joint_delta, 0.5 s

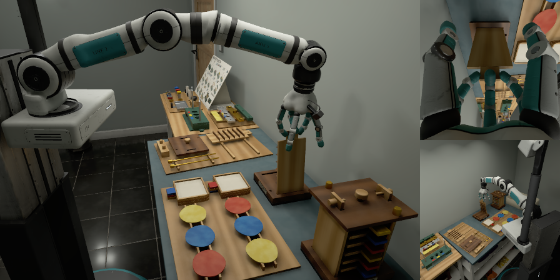R joints -2 65 41 8 76 -142, 788 66 248, -4 14 -99, -78 61 12, 71, tips 0 -92 146, 86 -28 147, 17 19 147, 8 -10 127, -24 -10 147. Torso joints 870. Base. Camera 549 -813 647, -3 90 -44, 100 3 -1

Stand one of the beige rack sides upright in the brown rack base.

R500498504464487508485t500501500m486487491r501499499l516509491 B500500500
